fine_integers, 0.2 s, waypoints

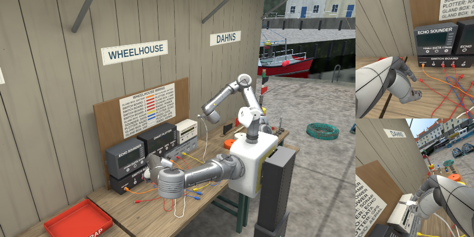R 570 -226 458, 89 -2 -45, -2 -100 1, 1, tips 17 38 133, 18 63 135, 7 49 67, -11 47 60. L 490 357 252, 18 -38 -91, -90 -43 1, 16, tips 15 -28 134, 16 -74 136, 6 -47 80, -11 -43 71. Base. Camera -454 1193 1168, 61 -69 -38, -76 -65 -3
57037,-22553,45780,26597,-163,16405,128,1662,3841,13338,1786,6254,13457,748,4924,6746,-1145,4718,6006,48953,35730,25186,24186,-15207,5314,1612,1486,-2812,13424,1619,-7399,13558,635,-4689,7968,-1074,-4310,7121,0,0,0

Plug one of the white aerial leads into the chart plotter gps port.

58275,-18089,40537,27770,-115,14564,0,1849,7527,11458,2423,2636,11349,745,4926,6760,-1066,4714,5934,48960,35694,25198,24177,-15208,5317,1581,1459,-2843,13416,1582,-7409,13522,618,-4718,7992,-1074,-4322,7087,2,16,1
